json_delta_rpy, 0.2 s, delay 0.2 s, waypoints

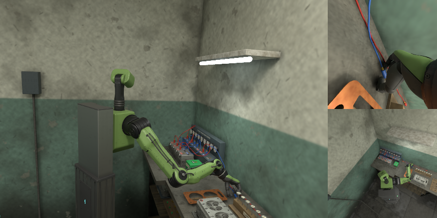R 492 -576 800, -25 -47 -85, 89 -46 -1, 14, tips 18 26 106, 17 68 107, 6 43 74, -10 40 66. Base. Camera -678 -1056 1513, 72 68 -16, 69 -72 5

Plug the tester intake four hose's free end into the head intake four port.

{"arm": {"position": {"x": 2.0, "y": 2.7, "z": -0.3}, "rotation": {"roll": 0.1, "pitch": 0.0, "yaw": 0.0}, "grip": 0.11, "thumb": {"thumb_x": 0.0, "thumb_y": 3.0, "thumb_z": 0.0}, "index": {"index_x": 0.0, "index_y": -4.0, "index_z": 0.0}, "middle": {"middle_x": -0.7, "middle_y": 0.1, "middle_z": -0.7}, "ring": {"ring_x": 0.0, "ring_y": 0.0, "ring_z": 0.1}}}
